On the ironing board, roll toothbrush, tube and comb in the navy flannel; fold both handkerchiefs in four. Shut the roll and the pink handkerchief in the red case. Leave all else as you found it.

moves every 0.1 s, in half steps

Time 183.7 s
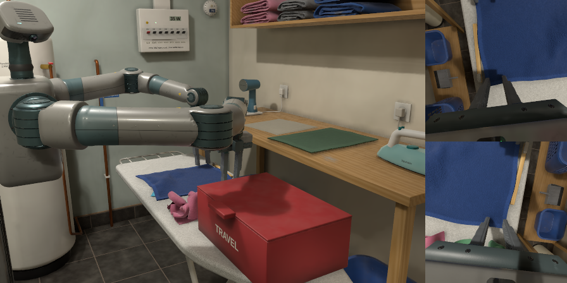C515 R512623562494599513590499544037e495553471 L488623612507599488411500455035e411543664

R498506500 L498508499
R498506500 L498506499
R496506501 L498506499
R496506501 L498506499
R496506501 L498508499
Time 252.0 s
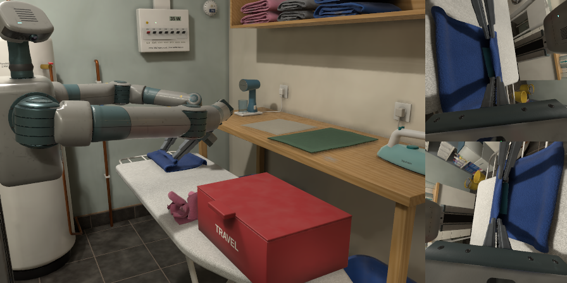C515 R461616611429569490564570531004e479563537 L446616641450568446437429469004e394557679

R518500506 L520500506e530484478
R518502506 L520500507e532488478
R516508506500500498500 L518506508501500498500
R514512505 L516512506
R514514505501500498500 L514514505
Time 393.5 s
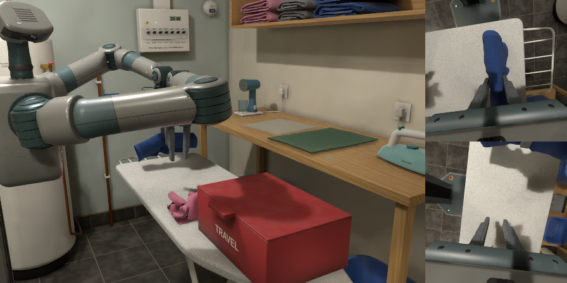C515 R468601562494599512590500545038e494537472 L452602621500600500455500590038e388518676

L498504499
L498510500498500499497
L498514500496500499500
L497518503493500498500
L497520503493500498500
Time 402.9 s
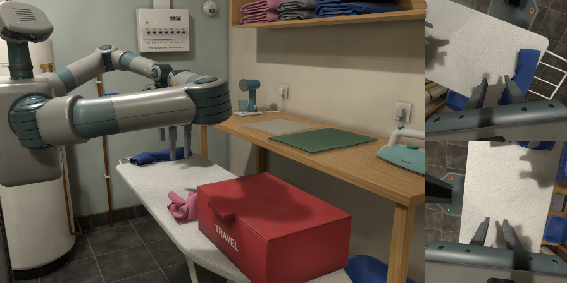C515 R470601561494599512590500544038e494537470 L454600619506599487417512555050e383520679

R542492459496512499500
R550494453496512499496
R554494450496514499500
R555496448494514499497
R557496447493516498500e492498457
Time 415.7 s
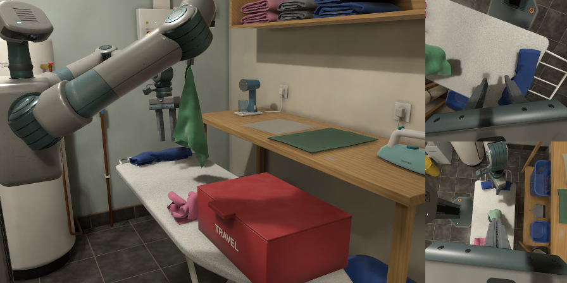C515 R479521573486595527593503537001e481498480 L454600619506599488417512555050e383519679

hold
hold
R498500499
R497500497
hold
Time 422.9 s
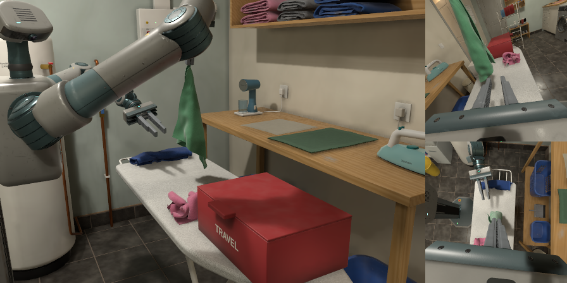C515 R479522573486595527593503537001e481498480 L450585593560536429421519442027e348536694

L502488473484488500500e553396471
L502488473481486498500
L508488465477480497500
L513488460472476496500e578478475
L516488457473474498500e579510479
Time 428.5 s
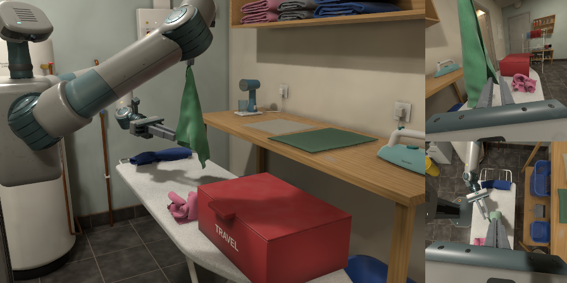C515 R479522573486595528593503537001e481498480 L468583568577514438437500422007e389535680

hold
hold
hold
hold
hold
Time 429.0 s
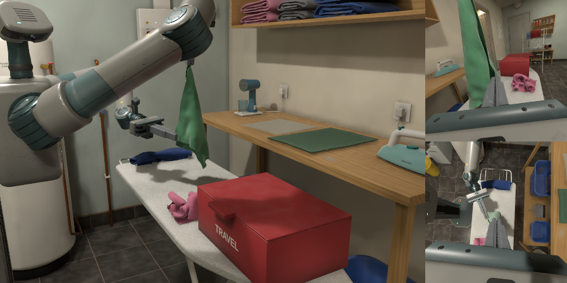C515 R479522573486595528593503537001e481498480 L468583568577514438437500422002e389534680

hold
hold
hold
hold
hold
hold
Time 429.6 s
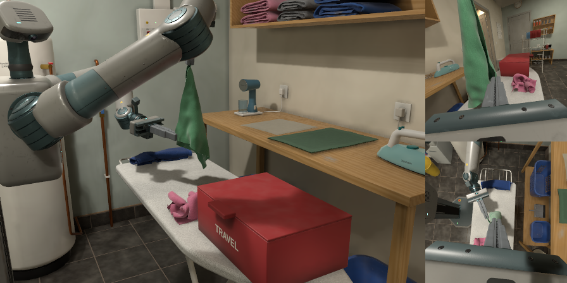C515 R479522573486595528593503537001e481498480 L468583568577514438437500422002e389534680

hold
hold
hold
R497498495 L495496503503500503500
R496500491 L490494509505502505500
R494502485 L482488519511504510500
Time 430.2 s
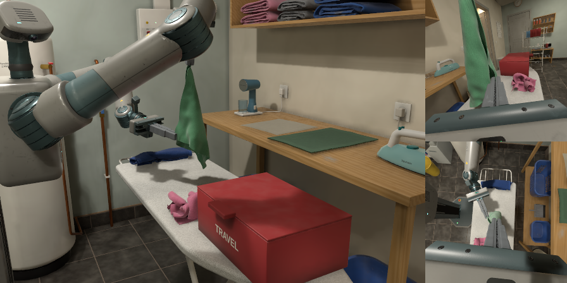C515 R479522573486595527593503537001e481498480 L467583568577515438437500422002e389533680

R493502479502498500500 L476484526515506513500
R492504473 L469478534523508517500
R491506469 L464476539526508521500
R490508465500498500500 L461474542528510522500
R490508465 L459472543528510522500
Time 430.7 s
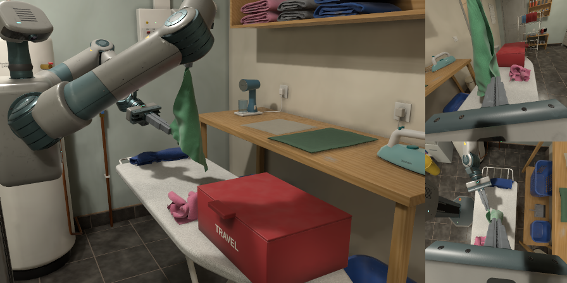C515 R478523567486595528593502538001e482500475 L461579576570534437432504427002e378514680

R488510468500496500500 L461470542528510524500
R488510468 L461468544528510524500
R487512470502496500500 L463468542528510524500
R488512468 L461466542530510524500
R487512470 L462466540530510522500
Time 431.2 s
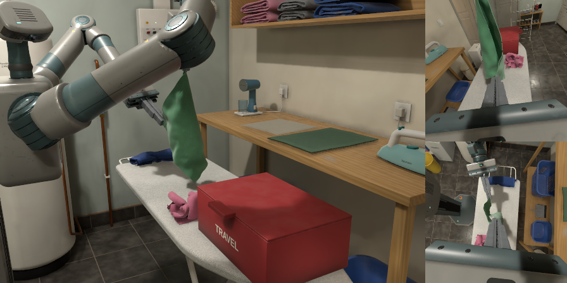C515 R476526561486595529592501540001e483502468 L454573585559556441426506433002e363489672

R485514471500498502500 L464464539530510522500
R483514473502498501500 L464464538528510522500
R482518476 L466462537528510524500e459430442
R482518478502496500500 L467460535528510524500e467444448
R480520478 L469458534530510524500e473456457
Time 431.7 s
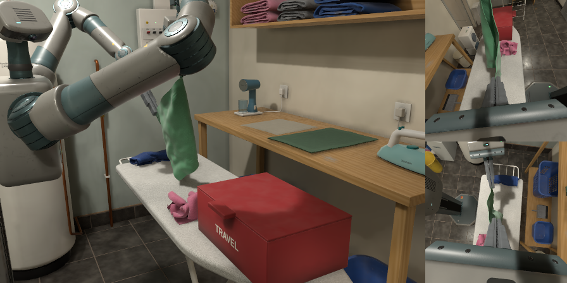C515 R473529556485594530591501541001e483505462 L447566592545574450421507439002e353473660

R479522480 L471456534530510524500e481464463
R479526482500498500500 L471454534530510522500e487474472
R477528483500498500500 L471454532528510522500e494480477
R476528485502498500500 L472452529528510522500e502486481
R476528485502498500500 L474452527528510524500e510490483
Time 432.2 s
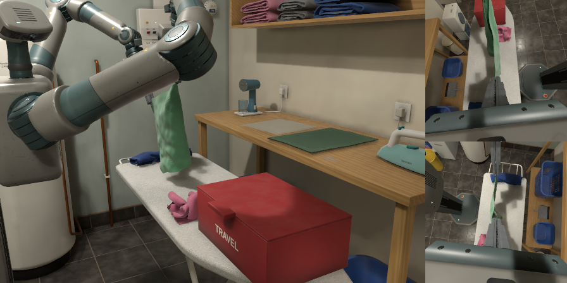C515 R469535553485594530591501542001e483508458 L442557598529589464416506446002e349467654

R474528488 L474450527528510524500e517492486
R474530488500496500500 L475450525528510524500e523494486
R473530490 L475450525528510522500e528496487
R475528490502498501500 L476454520526510521500e531498491
R477524491502498501500 L479458517523508519500e532502494
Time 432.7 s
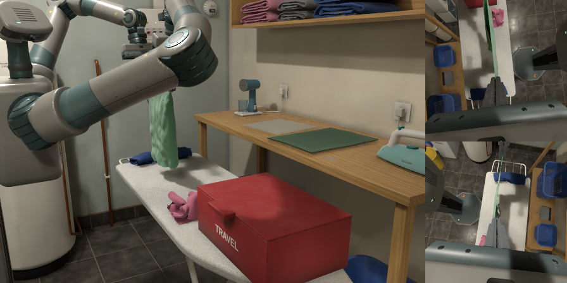C515 R465541551485594530590500543001e484511454 L437548603513597480412502453002e352465651

R480520494 L485466514518506514500e531504499
R485514495500498500500 L488474511515504511500e527506500
R489508498 L491482506
L495492503505502503500
R496500499
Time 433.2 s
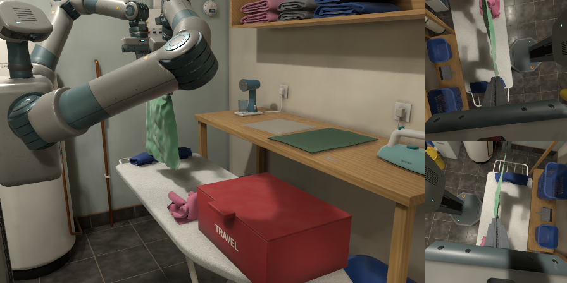C515 R463543550484594531590500544001e484513452 L436543605507599488411501455002e355466651

L496498501
hold
hold
hold
hold
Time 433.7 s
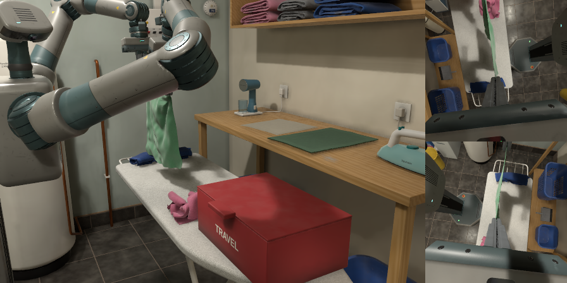C515 R463543550484594531590500544001e484513452 L436543605507599488411501455002e355466651

hold
hold
hold
hold
hold
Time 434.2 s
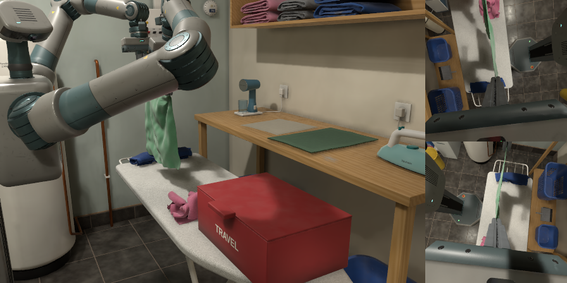C515 R463543550484594531590500544001e484513452 L436543605507599488411501455002e355466651

hold
hold
hold
hold
hold
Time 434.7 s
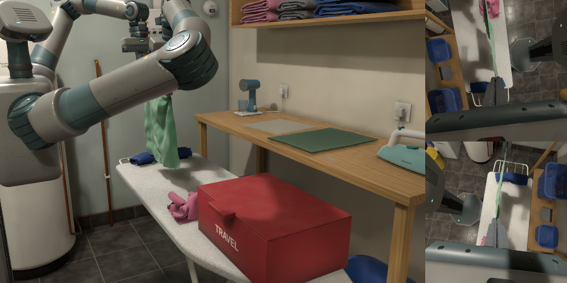C515 R463543550484594531590500544001e484513452 L436543605507599488411501455002e355466651

hold
hold
hold
hold
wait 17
R498498499500504500500
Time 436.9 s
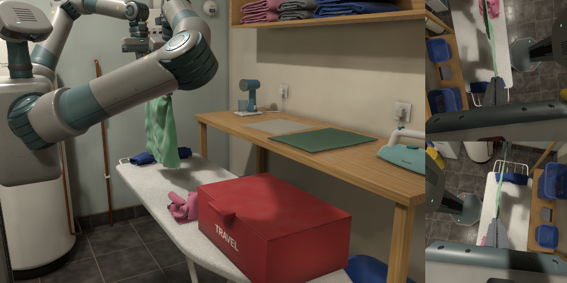C515 R463543550484594531590500544001e484513452 L436543605507599488411501455002e355466651

R498498499499510502500
R498498500497518505500
R496498501496526507500
R496498501494534510500e493486498
R496498501493540512500
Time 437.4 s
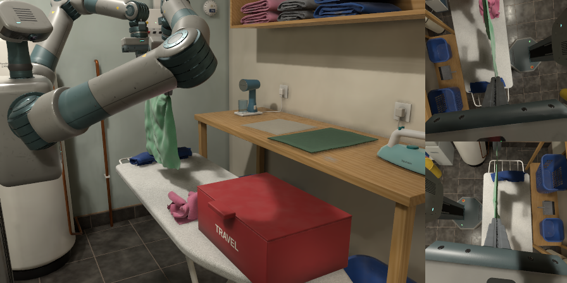C515 R463543551485594531595505530001e483512452 L436543605507599488411501455002e355466651

R498498500491542514500
R498498500491544514500
R496500501493546514500
R496500501493546514500
R496498501493546514500
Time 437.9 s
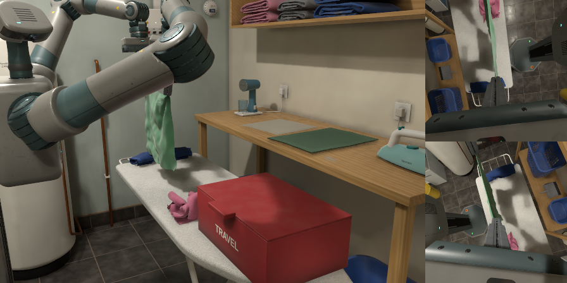C515 R462543551485594531599516499001e482509451 L436543605507599488411501455002e355466651

R496498499493546514500e491482496
R496498501493546514500
R496498501493546514500
R496498501493546514500
R498498500491546514500
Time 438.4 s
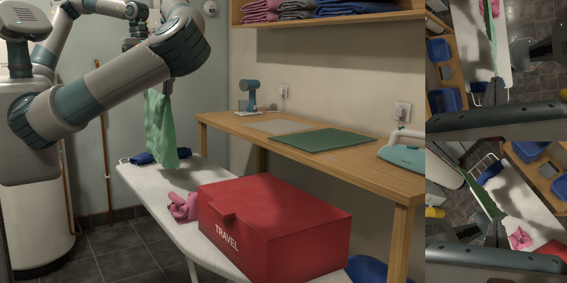C515 R462543551485594531591525468001e480505450 L436543605507599488411501455002e355466651

R498498500491546514500
R496498501493544514500
R496498501493544514500
R496498501493544514500e489484497 L498498499
R496498501493546514500
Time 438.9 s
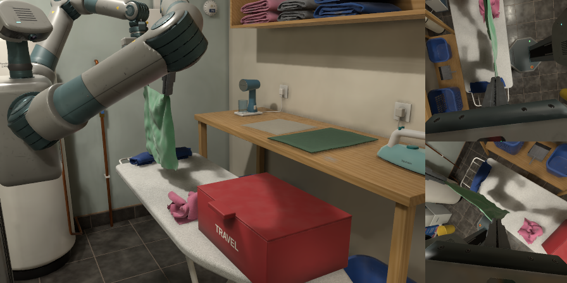C515 R462543551485594530574531441001e478503449 L436543605507599488411501455002e355466651

R496498501493546514500
R496498501493542514500
R496498501495536512500
R498498500494530510500
R498498500496522507500
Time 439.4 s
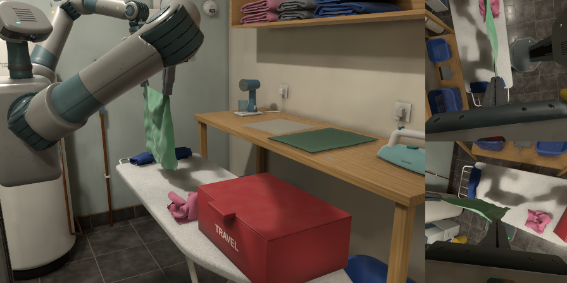C515 R462543552485594530553533422001e476500449 L436543605507599488411501455002e355466651

hold
hold
R498498500500504500500
hold
hold
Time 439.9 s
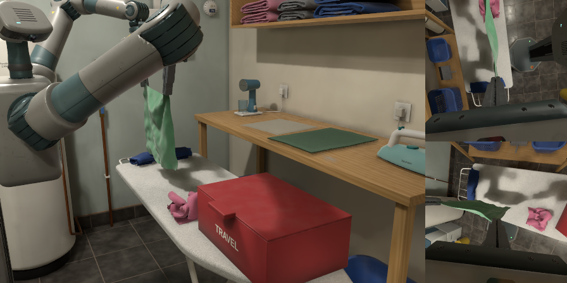C515 R462543552485594530549533420001e476499449 L436543605507599488411501455002e355466651

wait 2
R493502498 L494502499
R488506495498500500500 L487506497e506512517
R481512490496500499500 L478512495e505522530
R474518488495500497500 L471518492e505532540
R470526487493500496500 L468528493e506538544
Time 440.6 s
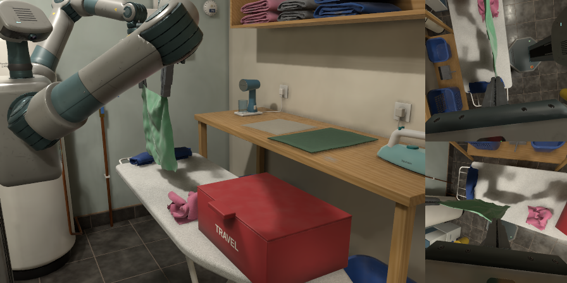C515 R460545550486595529550532419001e476499449 L434545604507599488411501455002e355468654

R470534485491500496500 L465534492499502502500e509542547
R472542484491500496500 L469540491e513544544
R476548485491500498500 L475546492e515536536
R483550490 L482550494
R488552493 L486552493500500500500
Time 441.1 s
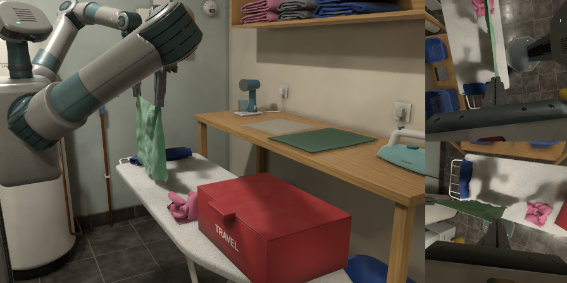C515 R455553548488596524550526418001e476499449 L428553603506599487410500456002e357475662

R493552496 L491554496
R498552499 L498552499
R510548506 L510548506
R521542511e513518509 L522542513
R533536517 L533536517
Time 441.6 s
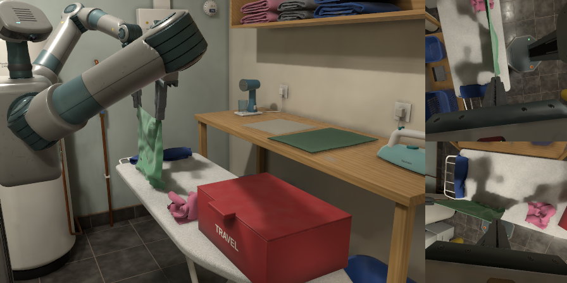C515 R455563548488596523550526418001e479504449 L428563603506599488410500456002e361479664

R538532520 L538532520e533516502
R540530519 L540530519
R540528519501500498500 L540528521
R540528519 L540528519
R540528521 L540528521
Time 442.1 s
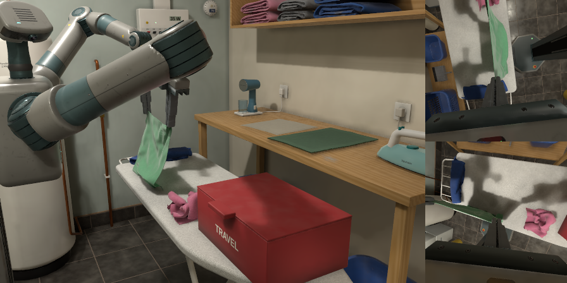C515 R464570552488596523550526418001e481507452 L437570607506599487410499456002e367482664

R540526521 L540528521
R540526521 L540526521
R542526521 L542526521e535518500
R542526521 L542526521
R542526521 L542526521
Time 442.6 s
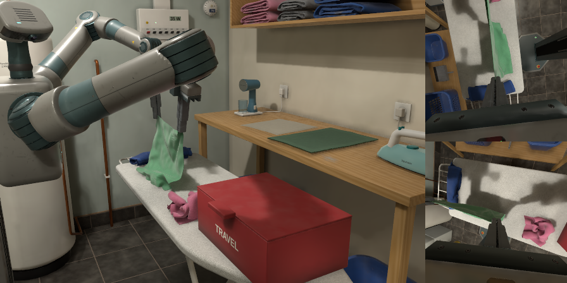C515 R473576556488596523551526418001e484511456 L446576611506599487410499456002e373486665

R542526521 L542526523
R542526521 L541526523
R541526523 L541528523
R540528521e511514530 L540528521
R540528521 L540530519
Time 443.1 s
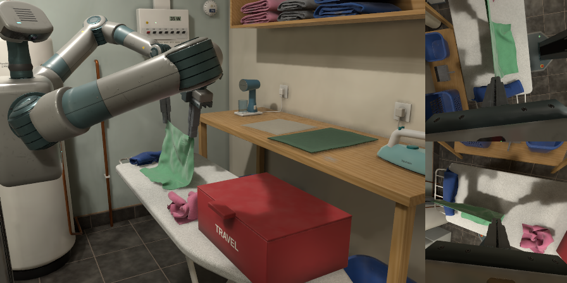C515 R481581560488596523550526418001e487515460 L454581615505599487410499456002e380491665

R540530519 L540528519
R540530519 L538530520
R538532520 L538530520e534524496
R538530522 L538532520
R538532520 L538530520
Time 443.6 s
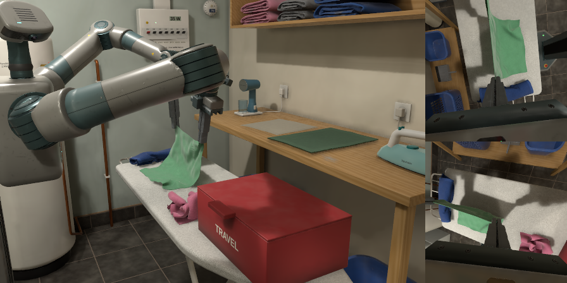C515 R489587564488596523550526418001e489519464 L462587619506599487410499456002e386495665

R540530519 L538532520
R540532519 L538532522
R538532520 L538532520
R538532520 L538532520
R537532518 L538532520
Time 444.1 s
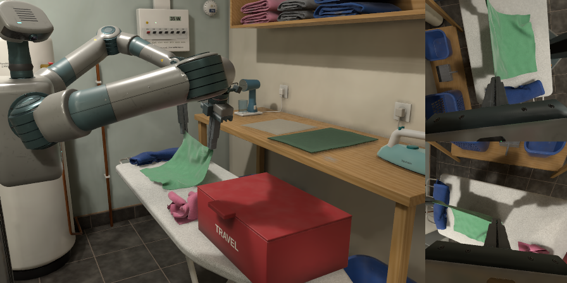C515 R498594569488596524551526418001e491523469 L471594624506599487410499456002e392501665

R537532518 L538532520
R537532518 L538532520
R538534520 L538532520
R538532520 L537534518
R536534520 L537534518e535534490
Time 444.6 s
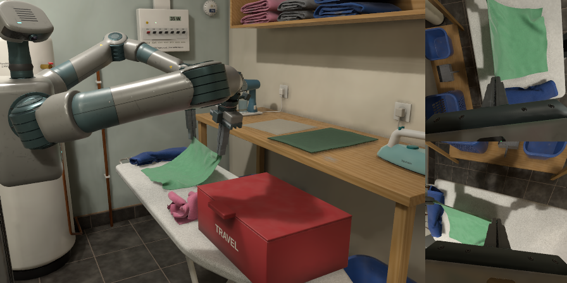C515 R506601573488596524550526418001e493528474 L479601628505599487410499456002e398507664

R535532518 L535534518e534532488
R533530517 L533530517
R528528514 L528528516
R521522511 L523520511
R516516508 L514516509
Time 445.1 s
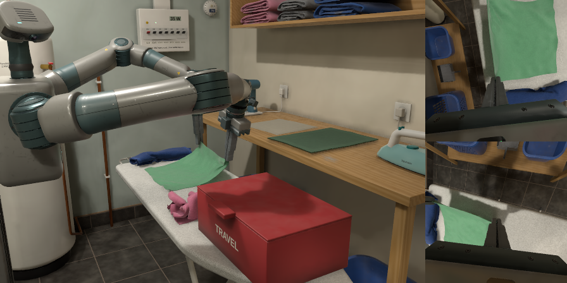C515 R512607576488596524551526418001e494532479 L485607631506599487410499456002e403513662

L507508504
hold
hold
L498498500
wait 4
R498498500
hold
hold
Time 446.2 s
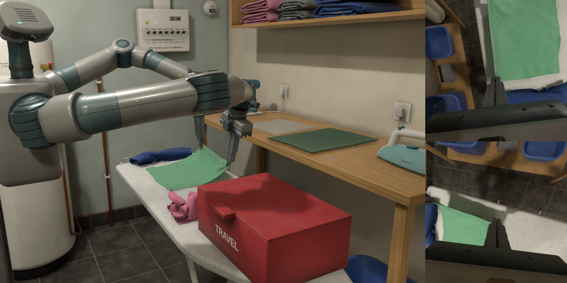C515 R514609577488596524550526418001e494533480 L487609632506599487410500456002e404514662

R491494498 L493494498
R484488494 L488490495
R474482488500500498500 L479484489501500498500
R465476482501500496500e496476483 L470478485501500496500
R453474476 L458474479503500495500
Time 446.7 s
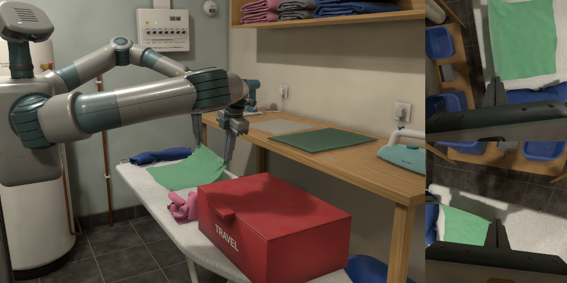C515 R510606575489597524551526418001e493531478 L484606630507599488410501456002e402512663

R444470472501500496500 L451472475503500495500e467478516
R439472469501500496500 L444472470503500495500e462484523
R437476468503500495500 L441476469502500493500
R435480468503500495500 L439478469504500491500
R435482468502500493500 L437482468503500489500
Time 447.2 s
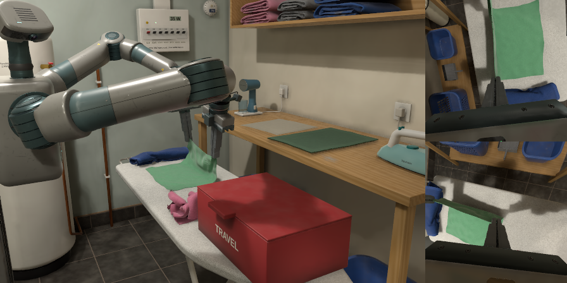C515 R500602570493597525552525418001e492526469 L474602625511599490411506456002e394506667

R435482468502500493500 L434484466506500490500
R437486468502500493500 L432488467506500490500e461480516
R435492468502500493500 L435492468506500490500e463494519
R437500468503500495500 L435498468505500488500
R435508470503500495500 L437506470505500488500
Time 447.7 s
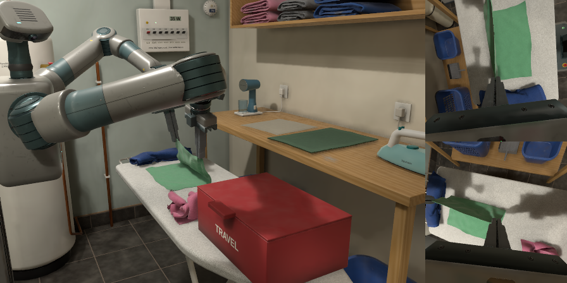C515 R486600563498596527553524419001e489522461 L460600618520598495412516456002e385501670

R437514470503500495500 L437514468505502488500
R439522469503500495500 L439524469505502488500e487506513
R442530471503500495500 L441530469505500488500e493524520
R444536470 L444536472505500488500
R446540474501500496500e502512489 L446540474505500488500
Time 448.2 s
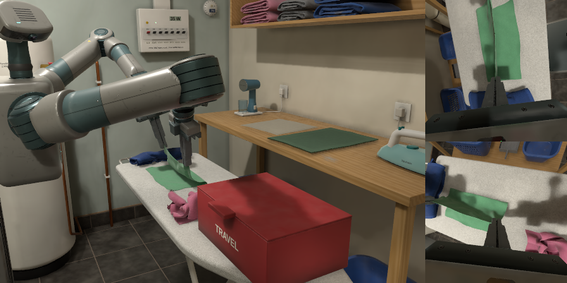C515 R476605558501596529553524419001e488523456 L450605613527596498413524457002e382502672

R449542475501498496500e503514495 L449544475505500488500
R451546477503498495500e504518499 L451548477505500488500
R456552478503500495500 L456552478505500488500
R458554481 L460556479505500488500
R465554484501500498500 L467554481503500489500
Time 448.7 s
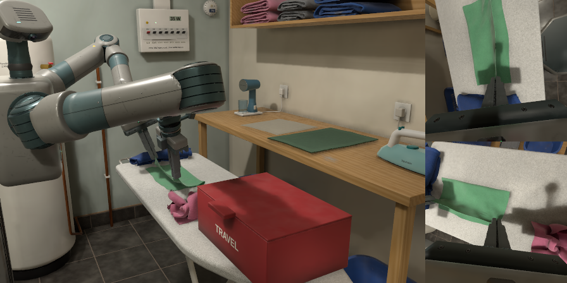C515 R467614554504595531555524420001e489527455 L441615609535594502415532458002e386509673

R472550486 L474548486504500491500
R479540491 L481538490502500493500e525542502
R486530493 L488530493503500495500e522530499
L493518496
R495508497
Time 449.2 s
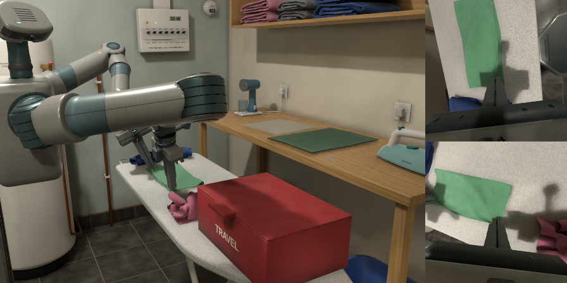C515 R463622552504595531555524420001e491533456 L438623607539592504417537459002e391517674

hold
hold
hold
hold
R498500499500500498512 L498500499500500500512
hold
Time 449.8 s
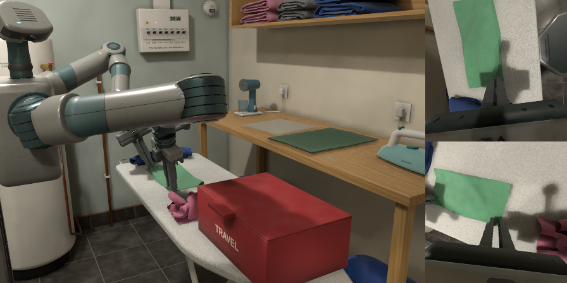C515 R463623552505595531555523420013e491534456 L437623607539592504417537459014e391517674

hold
R498498500500500500500 L498498500
hold
L496498499e496506509
R498496499 L494496499499502502500e489512513
R497496497 L489496498496502507500e483516516
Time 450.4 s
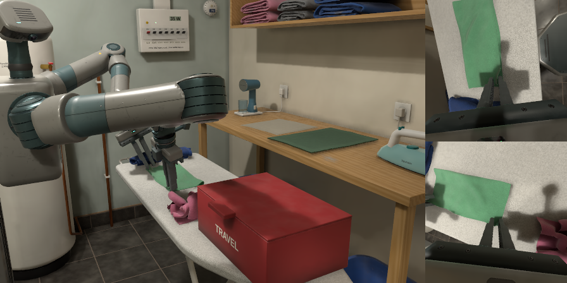C515 R463623552505595531555523420013e491533456 L437623607539592504417537459014e391518674

R496496493 L487496497495502512500e481512517
R494496485499500502500 L480498494491500514500e482504512
R494498477 L476498493492500516500e485496508
R495496470497500505500 L471496491490500519500e486488503
R494496468498500507503 L468496487490500519500
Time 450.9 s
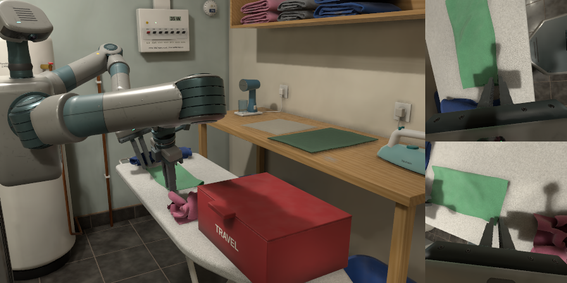C515 R462622549504595530555524420013e490533453 L434623606530595499413526458014e388518677

R493492469496500507503 L468492487490500519500
R493490471496500509500 L468490487490500519503
R494486475494500508500e491486481 L475484490492504518500
R498482482494502508500e493482487 L482482492492508516500
R501478487493502506500e494476499 L488476493493512514500
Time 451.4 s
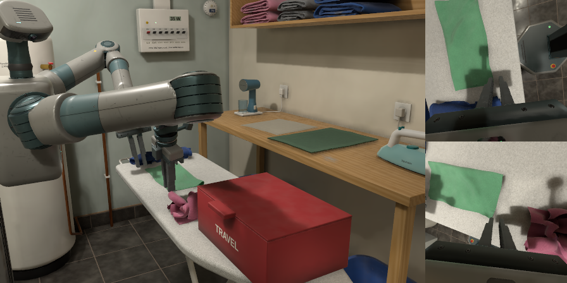C515 R461621543498596527553524419016e488532448 L428621604517598493410513458017e385515677

R502472491491500504503 L493472496495516512500
R505470495491500504500 L497468495496518509500e492476494
R506468499493500504500 L499468494498518509503e494476493
R506470501493500504500 L499468494498514507500e494480493
R506474501 L499472494497512505500e493488498
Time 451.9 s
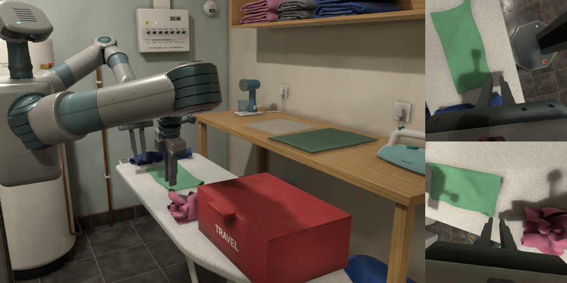C515 R463615542495597522552521417019e487527448 L428615603509599488405505468020e383511676

R506478501 L499478496499510504500
R504484501496500501500 L500484498
hold
R500494500
R498496500500500500500 L498496500
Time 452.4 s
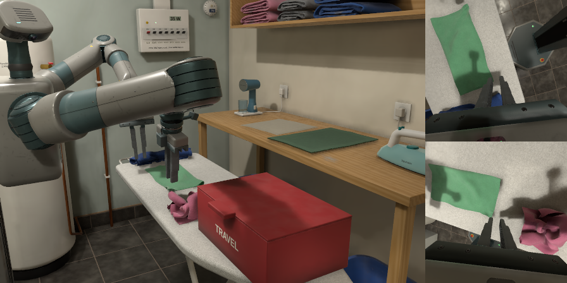C515 R464612542494598520552520417019e487525449 L428612602507599488404503472020e383509675

R498498500
hold
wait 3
R503496503 L501498496500504500500
R510494506499502502500 L504494491501510498500
R521490511497502503500 L508492484503518497500
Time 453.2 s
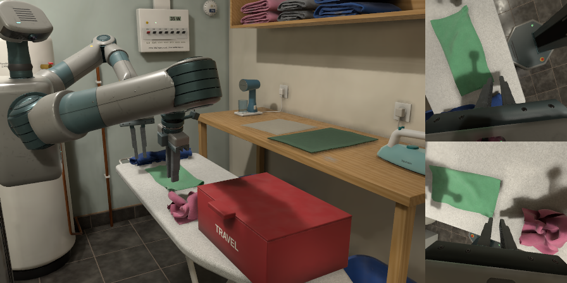C515 R465612543494598520551520417019e487525449 L429612602507599488403504475020e383509675

R530488515495502505503 L513488476503524495503
R540486519493502506500 L519488469505530495500
R544486522494502508500 L522488464507536494500
R545486524492502508500 L526488461508540492500e546486462
R545488524492502508500 L527488457508542492500e549486457
